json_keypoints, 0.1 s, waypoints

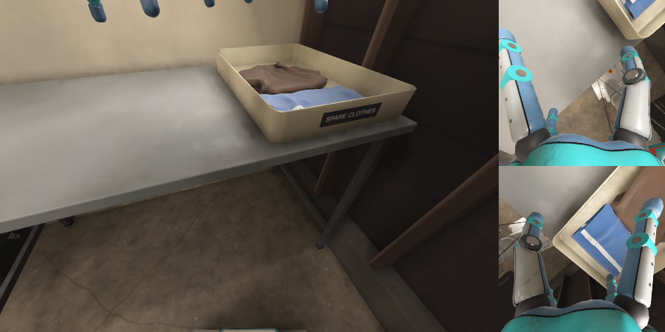R 588 -67 1037, 9 14 -99, 34 -93 -10, 126, tips 0 -72 123, 92 0 112, 0 73 123, -93 0 112. L 495 128 1034, 14 -5 -99, 31 -95 9, 126, tips 0 73 123, 97 0 108, 0 -73 123, -97 0 108. Base. Head 0 43. Camera 161 0 1044, 73 0 -68, 0 -100 0
{"right": {"points": [577.5, -83.8, 1155.0, 562.7, 1.2, 1044.1, 612.8, -135.2, 1029.1], "thumb": [0.0, -72.2, 123.5], "index": [92.3, 0.0, 112.0], "middle": [0.0, 73.1, 123.3], "ring": [-92.7, 0.0, 111.7]}, "left": {"points": [478.2, 134.1, 1152.5, 517.1, 58.7, 1040.6, 472.4, 197.1, 1027.1], "thumb": [0.0, 72.5, 123.2], "index": [96.6, 0.0, 108.2], "middle": [0.0, -72.9, 123.1], "ring": [-96.6, 0.0, 108.2]}, "base": [0.0, 0.0, 0.000], "head": [0.001, 0.751]}

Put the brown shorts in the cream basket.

{"right": {"points": [576.3, -84.0, 1156.2, 560.9, 1.2, 1045.5, 611.1, -135.2, 1030.0], "index": [96.2, 0.0, 108.1], "middle": [0.0, 73.0, 123.3], "ring": [-96.0, 0.0, 108.5]}, "left": {"points": [476.3, 133.5, 1153.2, 515.3, 58.1, 1041.3, 470.6, 196.5, 1027.7], "thumb": [0.0, 72.4, 123.2], "index": [96.6, 0.0, 108.3], "middle": [0.0, -72.9, 123.7], "ring": [-96.6, 0.0, 108.4]}, "base": [0.9, 0.0, 0.000], "head": [0.000, 0.750]}
